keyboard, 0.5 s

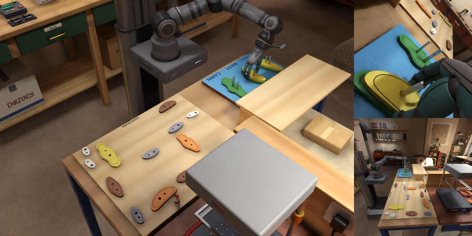R 306 874 1194, 0 100 0, -79 0 -61, 41, tips 12 12 105, 18 65 105, 3 66 105. Base. Camera 916, -2 69 73, 100 2 0

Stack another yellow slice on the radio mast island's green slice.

> z9 thumb -1 -24 4 index 0 16 2 middle 0 11 2
